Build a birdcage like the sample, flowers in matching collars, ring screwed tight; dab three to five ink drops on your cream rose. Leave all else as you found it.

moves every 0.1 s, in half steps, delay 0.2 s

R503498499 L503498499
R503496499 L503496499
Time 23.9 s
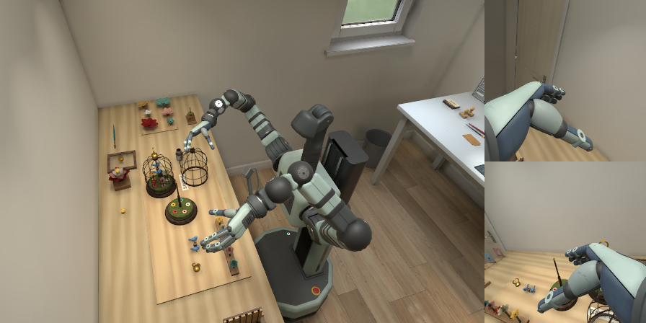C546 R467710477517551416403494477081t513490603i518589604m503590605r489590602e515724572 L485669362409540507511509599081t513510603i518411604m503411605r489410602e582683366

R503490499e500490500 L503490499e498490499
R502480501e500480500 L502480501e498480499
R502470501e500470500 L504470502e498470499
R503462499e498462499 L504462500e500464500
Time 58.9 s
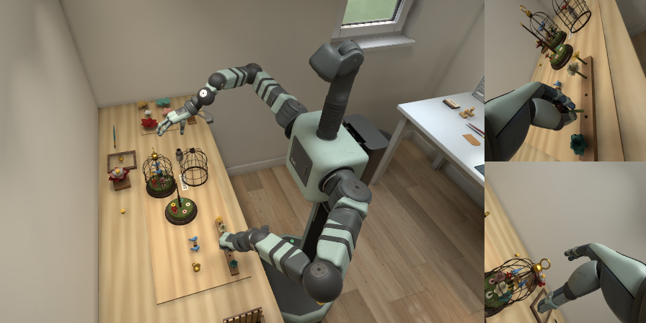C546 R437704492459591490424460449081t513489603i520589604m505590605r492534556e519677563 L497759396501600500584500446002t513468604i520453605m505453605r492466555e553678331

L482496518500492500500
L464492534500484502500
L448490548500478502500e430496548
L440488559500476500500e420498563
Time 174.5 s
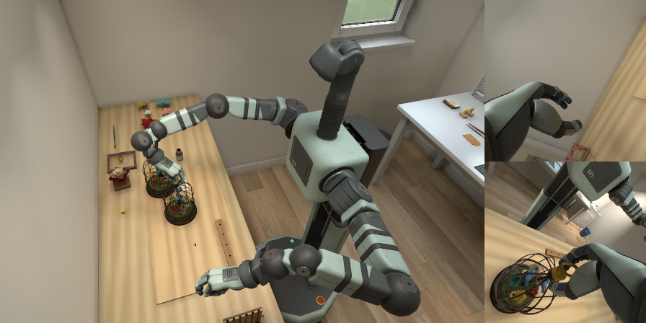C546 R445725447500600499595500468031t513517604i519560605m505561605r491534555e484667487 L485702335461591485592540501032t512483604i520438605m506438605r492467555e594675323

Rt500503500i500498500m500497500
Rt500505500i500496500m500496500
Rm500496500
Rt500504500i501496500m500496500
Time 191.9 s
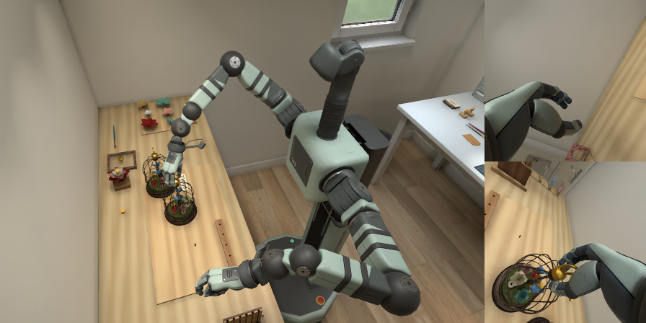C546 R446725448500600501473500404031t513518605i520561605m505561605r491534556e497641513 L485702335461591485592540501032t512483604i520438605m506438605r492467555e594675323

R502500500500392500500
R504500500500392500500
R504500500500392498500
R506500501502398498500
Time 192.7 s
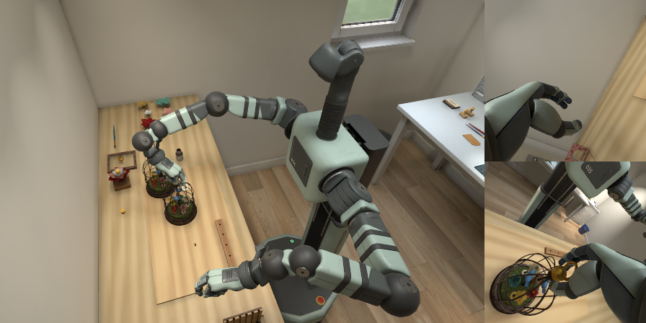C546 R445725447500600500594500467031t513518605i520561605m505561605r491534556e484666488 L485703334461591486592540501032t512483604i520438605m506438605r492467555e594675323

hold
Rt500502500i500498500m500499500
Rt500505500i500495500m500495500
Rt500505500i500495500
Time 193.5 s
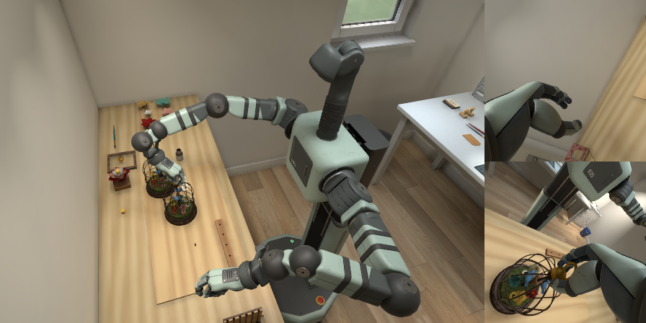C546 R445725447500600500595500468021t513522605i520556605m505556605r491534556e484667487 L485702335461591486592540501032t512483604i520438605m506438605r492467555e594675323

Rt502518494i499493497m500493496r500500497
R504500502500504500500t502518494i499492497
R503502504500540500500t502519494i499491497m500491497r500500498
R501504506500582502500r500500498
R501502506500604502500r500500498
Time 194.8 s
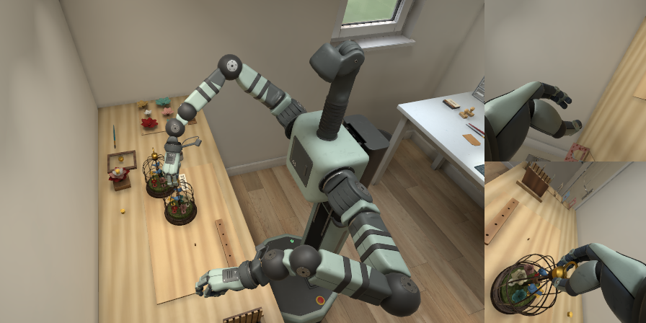C546 R446725448500600500473500404016t511526604i521554605m506556605r491535549e496642514 L485702335461591486592540501032t512483604i520438605m506438605r492467555e594675323

R504502502502608500500
R504502500502608500500
R504502500502610500500
R502500498502610500500
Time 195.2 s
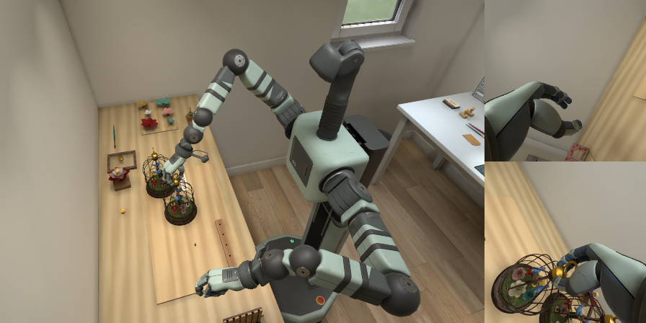C546 R446725448500600500412500453016t512526604i521554605m505555605r491535547e501634505 L485702335461591486592540501032t512483604i520438605m506438605r492467555e594675323

R502500498502608500500e498530383
R500500500502608502500
R498500502500604502500t503513496i498492498m500492497r500501500
R500500502500568500500t501506498i499498499m500497499
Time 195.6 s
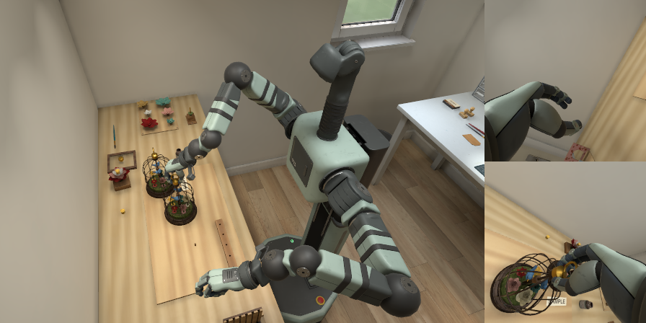C546 R446725447500600501405500531016t513526604i521554605m505555605r491535547e502635481 L485702335461591486592540501032t512483604i520438605m506438605r492467555e594675323

R502500502500526500500t500501500i500501500m500501500r500499500
R502500502t501500500i500502500m500501500r500499500
Rt501500500m500501500
Ri500502500m500501500
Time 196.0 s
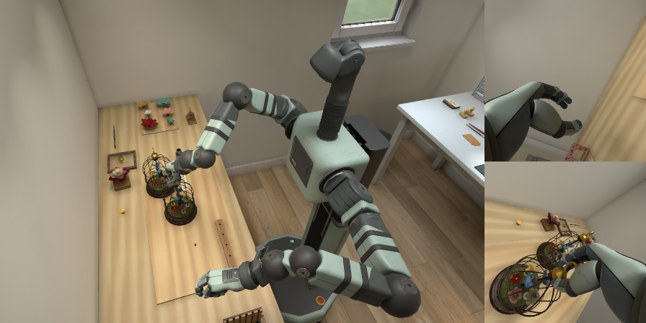C546 R446725447500600500432500574018t512524604i521554605m504555605r491536547e502643468 L485702334461591486592540501032t512483604i520438605m506438605r492467555e593675323

Rt501499500i500503500m500503500
Rt501495500i500505500m500505500r500500502
Rt501494500r500499504
Rt500496500m501502500r500499505
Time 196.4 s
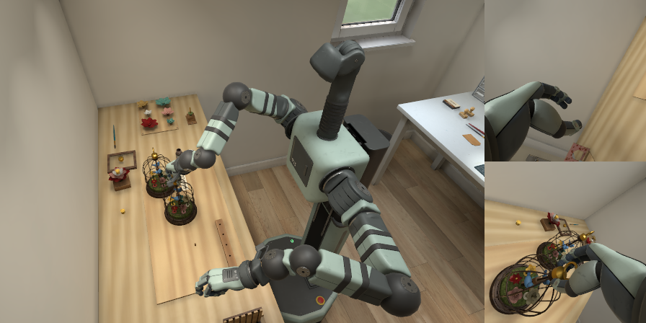C546 R446726447500600500432500573022t512523604i521557605m504557605r491535547e502643467 L485702335461591486592540501032t512483604i520438605m506438605r492467555e594675323

R504498502500496500500i499501500r500499505
R504496502500460500500r500500504
R504496502498418498500r500500503
R505494507498398498500
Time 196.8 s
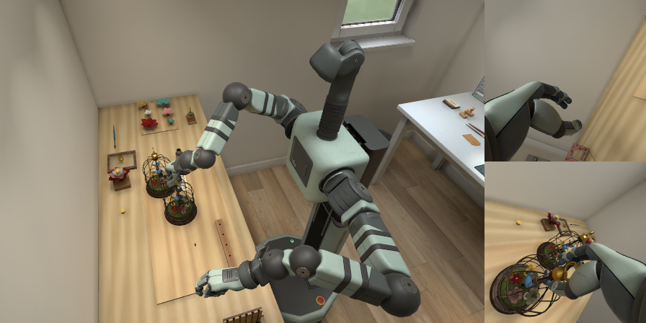C546 R446726447500600501431500573031t513518604i520561605m505561605r491534552e502643467 L485702335461591486592540501032t512483604i520438605m506438605r492467555e594675323

R505496509498394500500
R503498506498394500500
R501500504498392500500e487506619
R500500502498392500500
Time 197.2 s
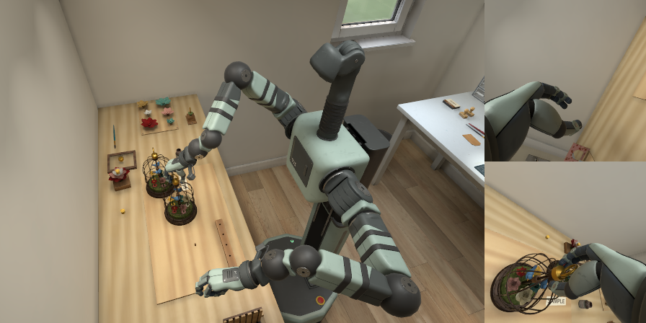C546 R446725447500600501401500512031t513518604i520561605m505561605r491534555e502633486 L486702335460591486592540500032t512483604i520438605m506438605r492467555e594675323

R500500504498392500500
R497498506498392500500
R499500506500392500500
R500500504500392500500
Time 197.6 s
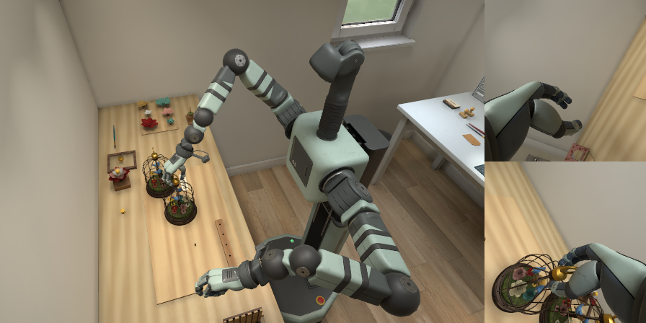C546 R446725448500600500423500436031t513518604i520561605m505561605r491534555e500636510 L485702335461591486592540501032t512483604i520438605m506438605r492467555e594675323

R500500502498392500500
R500500502498392500500
R500500500500392500500
R502500500500392500500
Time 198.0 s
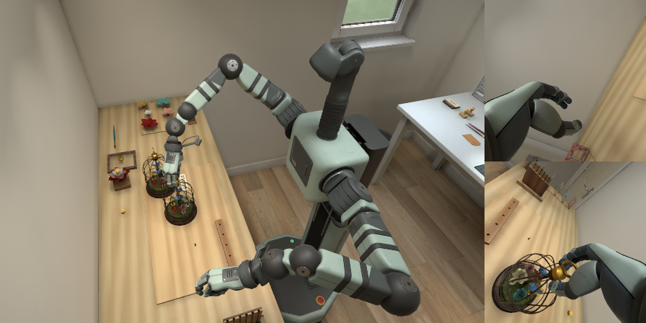C546 R446725448500600500493500400031t513518604i520561605m505561605r491534555e495644512 L485702335461591485592540501032t512483604i520438605m506438605r492467555e594675323

R504500500500392500500
R504500500500392500500
R506498501500396500500
R506498503500434500500
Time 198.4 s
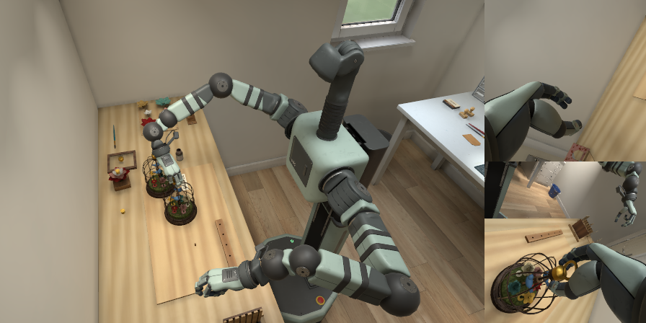C546 R445725448500600500567500426031t513518604i520561605m505561605r491534555e487656498 L485702335461591486592540501032t512483604i520438605m506438605r492467555e594675323

R504498502500476500500
hold
hold
hold
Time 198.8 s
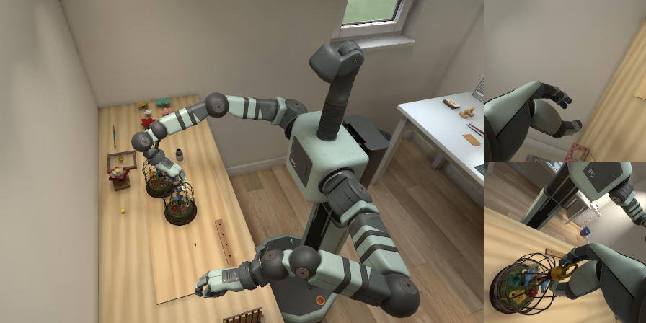C546 R445725447500600499595500468031t513518604i520561605m505561605r491534555e484666488 L485703334461591486592540501032t512483604i520438605m506438605r492467555e594675323

hold
Rt500503500i500498500m500497500
Rt500505500i500496500m500495500
Rm500495500
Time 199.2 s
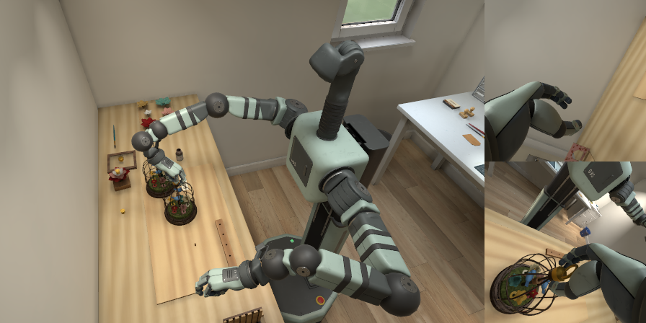C546 R445725447500600499595500468031t513518604i520561605m505561605r491534555e484667488 L485702335461591486592540501032t512483604i520438605m506438605r492467555e594675323

Rt500504500i500496500m500495500
Rt500504500i500496500m500496500
Rt500499500i500496500
Rt500504499i500499500m500497499
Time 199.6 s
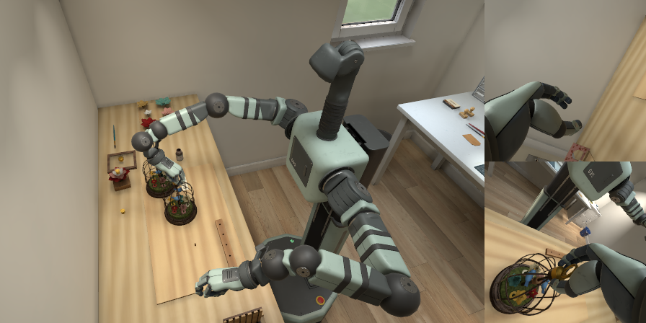C546 R445725447500600499595500468021t513522604i520556605m505555606r491534555e484667488 L485702335461591486592540501032t512483604i520438605m506438605r492467555e594675323

Rt501511497i499497499m500495498r500500498
Rt501514496i499496498m499494497
Rr500500498
R503500504500520500500t502513496i500494498m500492497r500500498
R503502504500564500500r500500498
R503502506500598500500t502514497r500500498
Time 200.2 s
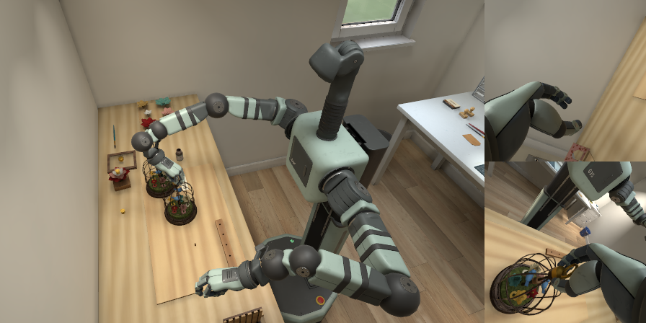C546 R445725447500600499594500466017t512524604i519555605m505554605r491534553e484667488 L485702335461591486592540501032t512483604i520438605m506438605r492467555e594675323

R503502508500608500500t502515496i499493499m499491497r500500498
R503502506500610500500t503517494i498492498m499490496r500500498e531436576
R503502506500610500500t504518494i498491498r500501498
R505502505500610500500r500501498
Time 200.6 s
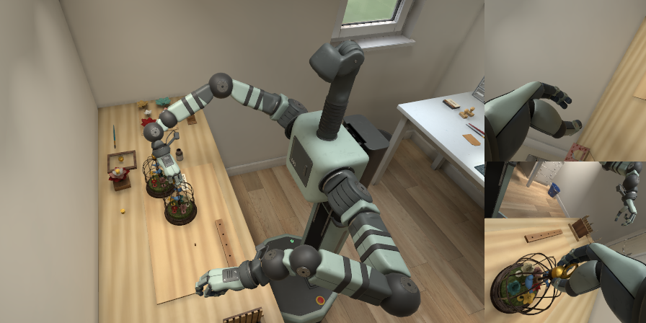C546 R445725447500600500550500413017t512525604i520554605m505554605r491534550e488654500 L485702335461591486592540501032t512483604i520438605m506438605r492467555e594675323

R505502505500612500500r500501498
R505502505500610500500
R506500503500610498500
R506502503502610498500
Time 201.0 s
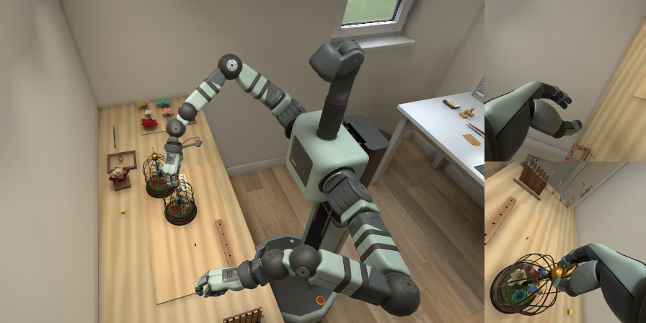C546 R445725448499600500470500404016t512525604i520555605m505554605r491535548e496643513 L485702335461591486592540501032t512483604i520438605m506438605r492467555e594675323

R506502501502610500500t503516495i499491497r500501499
R506502501502610500500
R506502499502610500500
R504500499502610500500
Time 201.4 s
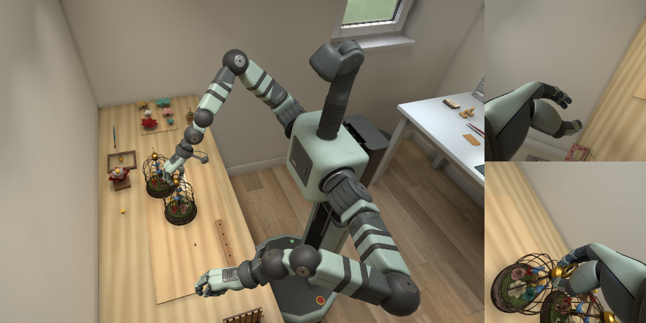C546 R446725448500600500410500456016t513525604i520555605m505554605r491536547e500635507 L485702335461591486592540501032t512483604i520438605m506438605r492467555e594675323

R504500499500610500500
R502500498500610502500
R500500500502612500500
R500500500502592500500t501510497i499495499m500495498
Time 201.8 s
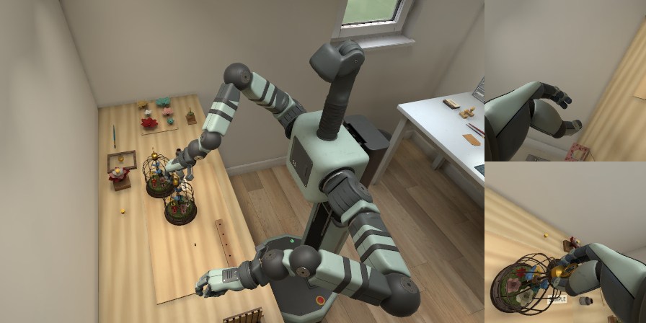C546 R446726448500600500407500536016t513525604i520555605m505553605r491536547e502634483 L485702335461591486592540501032t512483604i520438605m506438605r492467555e594675323

R502500498500548500500t500501500i500500501m500501500
R502500500t501500500i500501500
Rt501500500i500501500m500501500
Rt501500500i500501500
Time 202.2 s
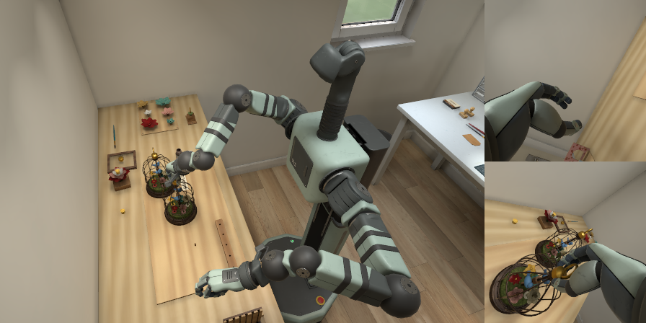C546 R446726447500600501437500577019t511523604i520555606m505555605r491536547e502644466 L485702334461591486592540501032t512483604i520438605m506438605r492467555e593675323

Rt501500500i500502500m500501500
Rt501496500i500505500m500504500
Rt501494500i500505500m500506500r500499504
Rt501495500r500497505
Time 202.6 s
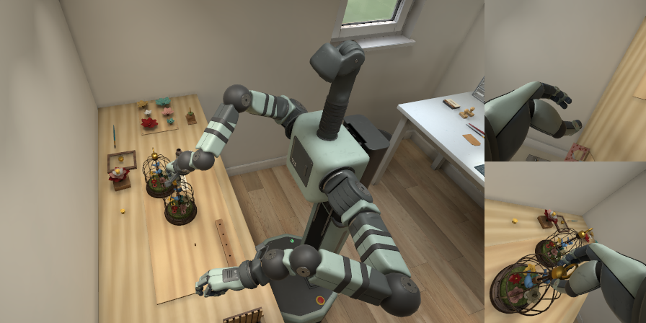C546 R446726447501600500437500577022t512522604i520557605m505556606r491536547e502644466 L485702335461591486592540501032t512483604i520438605m506438605r492467555e594675323

Rt500498500i500501500r500498506
Rr500499505
hold
R501498504500480500500m500499500r500500502
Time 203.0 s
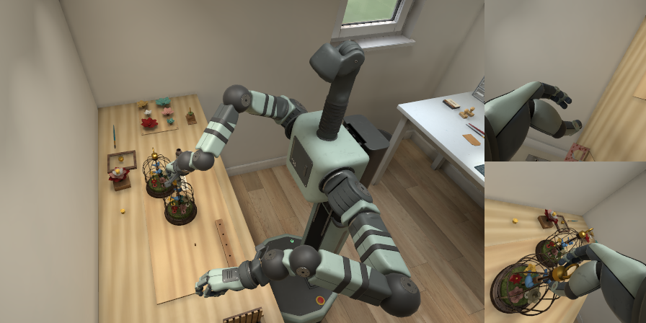C546 R446726447501600500437500577031t513517605i520561605m505562606r491534552e502644465 L485702335461591486592540501032t512483604i520438605m506438605r492467555e594675323

R504496502500438500500
R505494505498404500500
R507496507498392500500
R505498507498390500500
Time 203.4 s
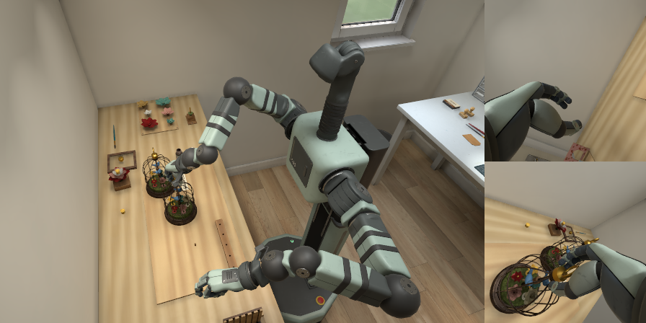C546 R446725447501600501416500554031t513517605i520561605m505561606r491534555e502640471 L485703334461591486592540501032t512483604i520438605m506438605r492467555e594675323

R501500504498392500500
R500500504498392500500
R500500504498392500500
R500498504498390500500
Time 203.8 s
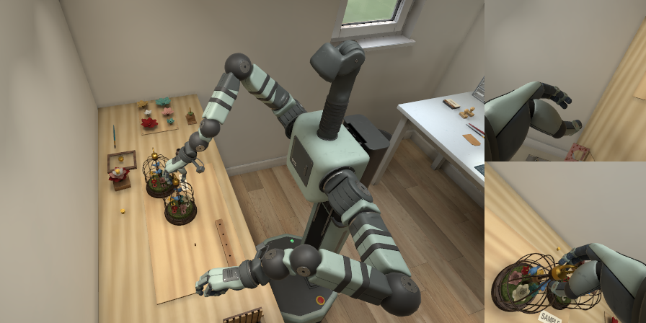C546 R446725448500600501403500476031t513517605i520561605m505561606r491534555e502632494 L485702335460591486592540500032t512483604i520438605m506438605r492467555e594675323

R499498506500390500500
R497500506500390500500
R498500504500390500500
R500500502498388500500
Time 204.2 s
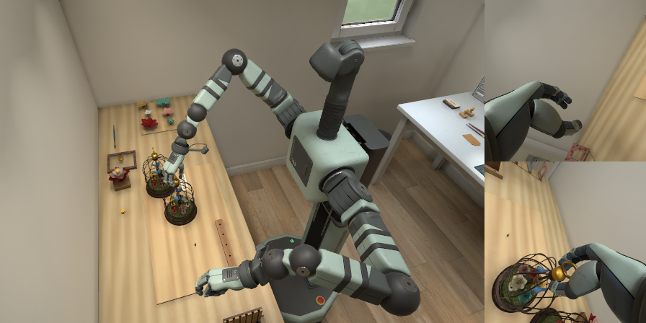C546 R446725448500600501451501413031t513517605i520561605m505561606r491534555e499637512 L485702335461591485592540500032t512483604i520438605m506438605r492467555e594675323

R500500500498388500500
R502500502500390500500
R504500500500390500500
R504500500500392500500
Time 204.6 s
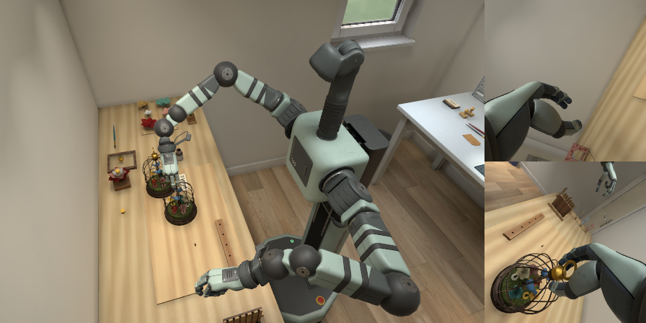C546 R445725448500600500532500405031t513517605i520561605m505561606r491534555e492647507 L485702335461591485592540501032t512483604i520438605m506438605r492467555e594675323

R504500500500392500500
R506498501500412500500
R506498503502454500500
hold
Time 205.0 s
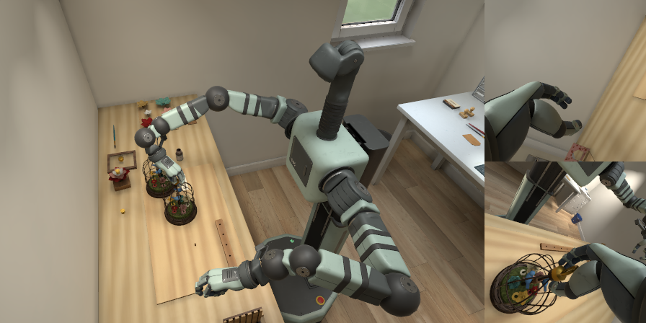C546 R445725447500600499590500457031t513517605i520561605m505561606r491534555e485663492 L485702335461591486592540501032t512483604i520438605m506438605r492467555e594675323

hold
hold
hold
Rt500502500i500498500m500498500
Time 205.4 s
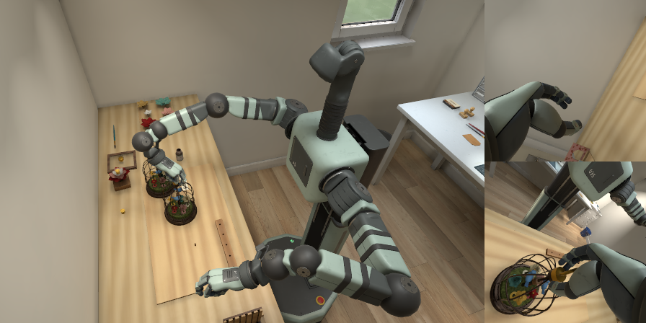C546 R446725448499600500595500468031t513517605i520561605m505561606r491534555e484667488 L486702335461591486592540501032t512483604i520438605m506438605r492467555e594675323

Rt500505500i500494500m500495500
Rt500505500m500494500
Rt500505500i500494500m500494500
Rt500505500
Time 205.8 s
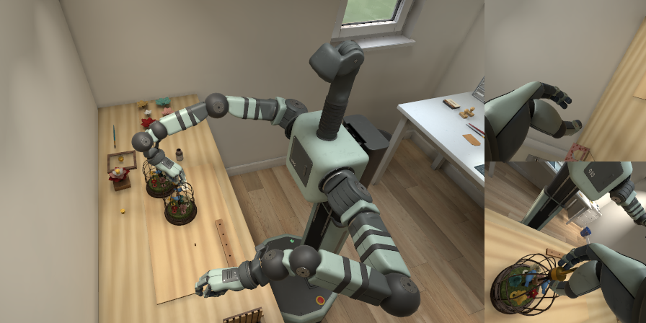C546 R445725447500600500595500468025t513520605i520557606m505558606r491534555e484667488 L485702335461591486592540501032t512483604i520438605m506438605r492467555e594675323

Rt500503499i499498499m500498499
Rt501511497i499495498m500495497r500500498
Rt502517494i499492497m500492496
R502500502500504500500t502518494m500491496r500500497
R501502504500542500500t501519494i498491497m499490496
R501504506498584500500t501518494m499490496r500500498
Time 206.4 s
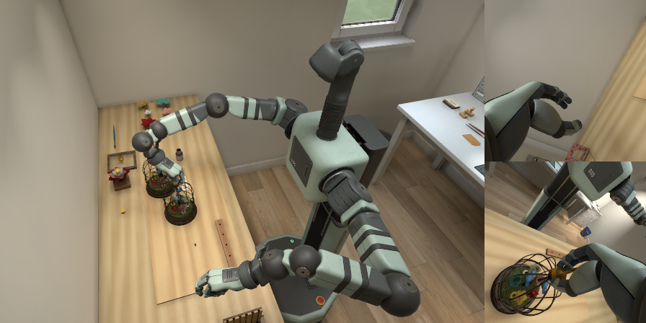C546 R445725447500600500595500467017t513524604i520553605m505554605r491534553e484667488 L485702335461591486592540501032t512483604i520438605m506438605r492467555e594675323

R501502506498606500500r500500498
R501502506500610500500r500500498e529426574
R501502504500612500500
R501502504500610500500r500501498
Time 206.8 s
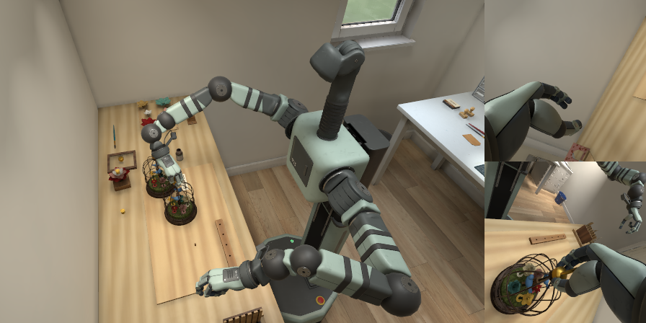C546 R445725448500600500559500419016t512525604i519553605m505554605r491534551e487656498 L486702335460591486592540501032t512483604i520438605m506438605r492467555e594675323

R501502506500610500500
R503502504500610500500
R503500504502610500500r500501498
R503500504502610500500
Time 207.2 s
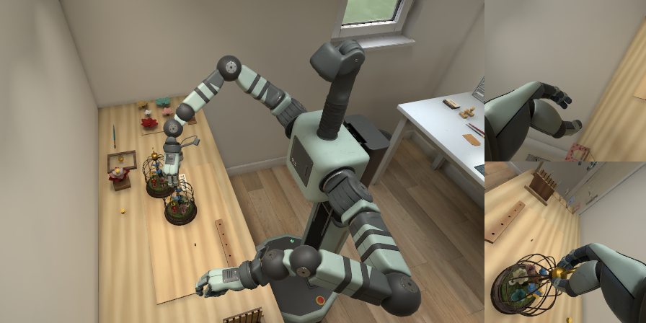C546 R446725447500600500480500402016t512525604i519553605m505554605r491535549e495643512 L485702335461591486592540501032t512483604i520438605m506438605r492467555e594675323

R504502502502610500500
R504502502500610500500
R504502502500610500500
R502502500502610500500
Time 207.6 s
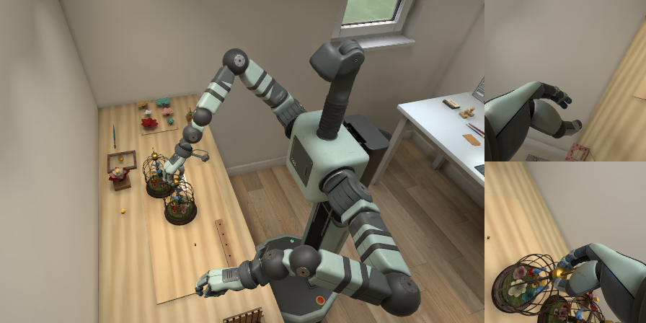C546 R446726447500600500415500448016t512525604i519553605m505554605r491536547e500635508 L485702335461591486592540501032t512483604i520438605m506438605r492467555e594675323

R502502500502610500500
R502502500502610500500
R502500502502610500500
R502500502500604500500t502514496i499493498m500491497r500501500
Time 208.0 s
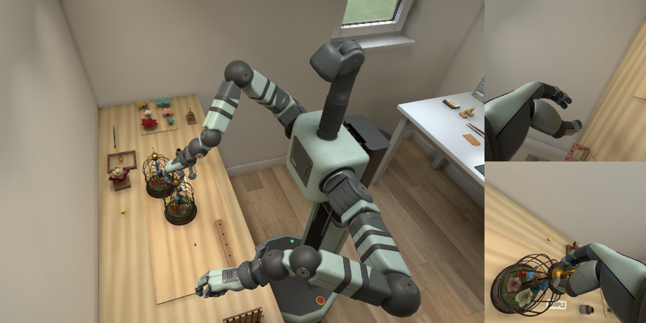C546 R446726447500600500404500527016t512525604i519553605m505554605r491536547e503633484 L485702335461591486592540501032t512483604i520438605m506438605r492467555e594675323

R502500502500568500500t501505499i500497500m500497499r500501500
R504500502500526500500t500499500i500501500m500501500r500499500
Rr500499500
Ri500501500
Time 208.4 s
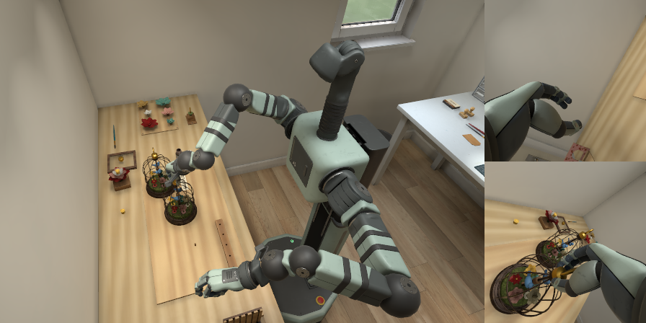C546 R445726447501600500437500577018t512524604i520554605m505555605r491536547e502643466 L485702335461591486592540501032t512483604i520438605m506438605r492467555e594675323

Rt500499500i500501500m500501500
Rt500498500i500502500m500502500
Rt500495500i499505500m500505500r500500502
Ri499506500r500499504
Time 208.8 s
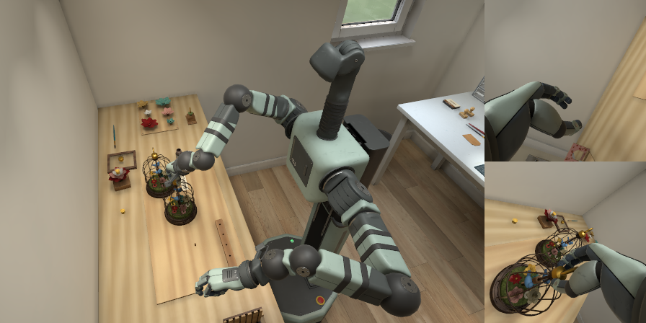C546 R446726447501600500437500577021t512522604i520556605m505557605r491535547e503644465 L485702335461591486592540500032t512483604i520438605m506438605r492467555e594675323

Ri500504500r500498505
R501498504500496502500i501501500r500499505
R501496504500460500500r500500504
R504494502500416500500r500500503
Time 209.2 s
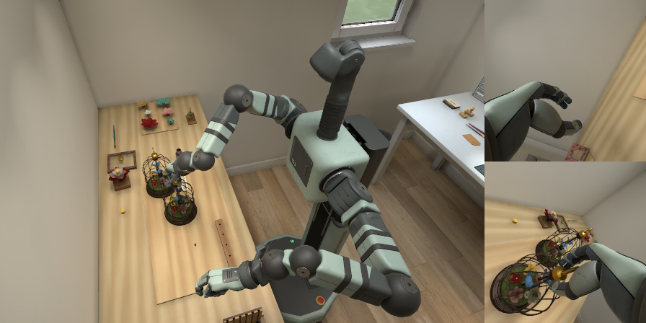C546 R446726447501600500436500577031t512518604i519561605m505561605r491534551e502644465 L485702335461591486592540501032t512483604i520438605m506438605r492467555e594675323

R505494505498396500500e500450599
R507496507498392500500
R503498506498392500500r500500501
R500500504498392498500
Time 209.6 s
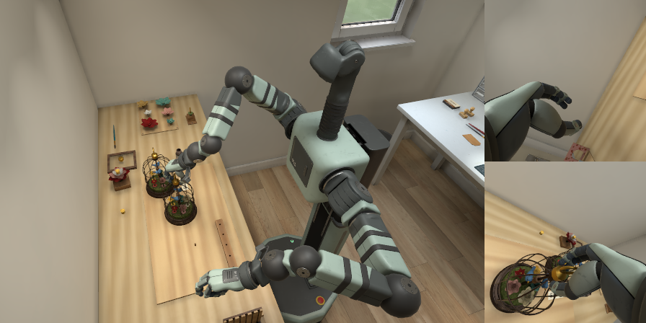C546 R446725447500600501404500526031t512518604i520561605m505561605r491534555e503635478 L486702335461591486592540501032t512483604i520438605m506438605r492467555e594675323

R500500502498390498500
R500498504498390500500
R499498506498390502500
R499500506500390502500
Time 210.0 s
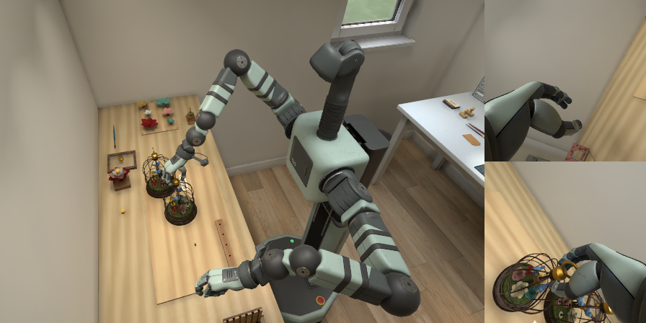C546 R446725447501600501415501448031t512518604i520561605m505561605r491534556e501633503 L485702335461591486592540501032t512483604i520438605m506438605r492467555e594675323

R498500504500390500500
R498500502500390500500
R500500502500390500500
R500500500498390500500
